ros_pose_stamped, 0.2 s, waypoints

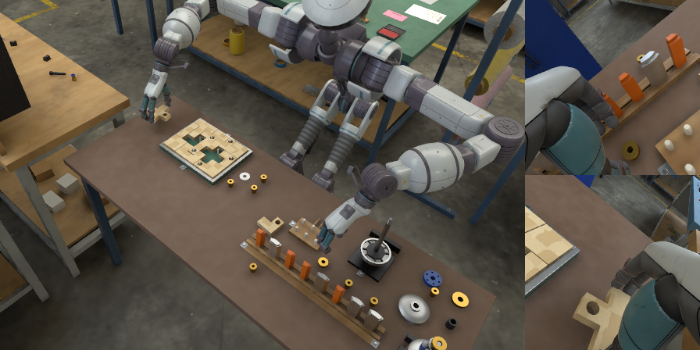R 592 -493 71, 0 1 -100, 98 18 0, 99, tips 21 1 154, 30 119 155, 6 120 154. L 671 433 116, 0 0 -100, -98 17 0, 49, tips 21 -23 153, 30 -92 155, 5 -92 155. Base. Camera 1452 704 1243, -55 -40 -73, -64 77 6
right_pose: {position: {x: 0.5922, y: -0.4931, z: 0.0712}, orientation: {x: -0.640, y: -0.768, z: -0.004, w: 0.003}}
right_gripper: {position: 0.0989}
right_thumb: {thumb_x: 0.0215, thumb_y: 0.0006, thumb_z: 0.1537}
right_index: {index_x: 0.0299, index_y: 0.1193, index_z: 0.1548}
right_middle: {middle_x: 0.0062, middle_y: 0.1205, middle_z: 0.1544}
left_pose: {position: {x: 0.6707, y: 0.4328, z: 0.1156}, orientation: {x: 0.643, y: -0.766, z: 0.001, w: 0.001}}
left_gripper: {position: 0.0485}
left_thumb: {thumb_x: 0.0212, thumb_y: -0.0232, thumb_z: 0.1532}
left_index: {index_x: 0.0297, index_y: -0.0921, index_z: 0.1551}
left_middle: {middle_x: 0.0053, middle_y: -0.0923, middle_z: 0.1546}
base: {forward: 0.0000, left: 0.0000, turn_left: 0.000}

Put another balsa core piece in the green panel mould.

right_pose: {position: {x: 0.5925, y: -0.4425, z: 0.1032}, orientation: {x: -0.553, y: -0.833, z: -0.003, w: 0.003}}
right_gripper: {position: 0.0843}
right_thumb: {thumb_x: 0.0213, thumb_y: 0.0132, thumb_z: 0.1544}
right_index: {index_x: 0.0296, index_y: 0.1116, index_z: 0.1560}
right_middle: {middle_x: 0.0057, middle_y: 0.1174, middle_z: 0.1546}
left_pose: {position: {x: 0.6708, y: 0.4332, z: 0.1156}, orientation: {x: 0.643, y: -0.766, z: 0.000, w: 0.000}}
left_gripper: {position: 0.0493}
left_thumb: {thumb_x: 0.0211, thumb_y: -0.0234, thumb_z: 0.1532}
left_index: {index_x: 0.0296, index_y: -0.0919, index_z: 0.1550}
left_middle: {middle_x: 0.0054, middle_y: -0.0924, middle_z: 0.1545}
base: {forward: -0.0005, left: 0.0003, turn_left: 0.000}
